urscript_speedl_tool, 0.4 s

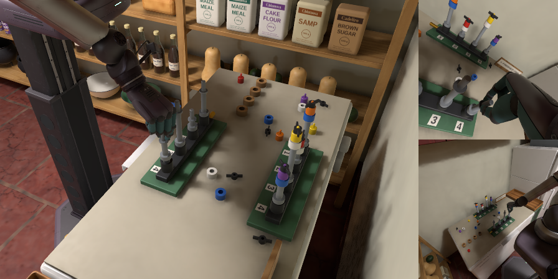R -110 574 673, 3 100 -3, 81 -5 -59, 1, tips 15 34 124, 16 55 126, 6 45 63, -10 42 56, -22 41 51. Base. Camera 739, 0 66 75, 100 0 0

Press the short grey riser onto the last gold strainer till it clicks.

speedl(in_tool([0.000, -0.005, 0.053, 0.00, 0.00, 0.00]), a=5)
rq_move(255)
set_thumb([0.000, 0.000, 0.000])
set_index([0.000, 0.000, 0.000])
set_middle([0.000, 0.000, 0.000])
set_ring([0.000, 0.000, 0.000])
set_little([0.000, 0.000, 0.000])
set_base([0.000, 0.000, 0.000])
